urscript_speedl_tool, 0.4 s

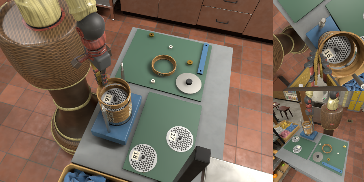R -133 720 512, 0 100 0, 63 0 -78, 2. Base. Camera 959, 0 84 54, 100 0 0

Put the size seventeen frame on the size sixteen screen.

speedl(in_tool([0.002, 0.000, 0.010, 0.00, 0.00, 0.00]), a=5)
rq_move(255)
set_base([0.000, 0.000, 0.000])
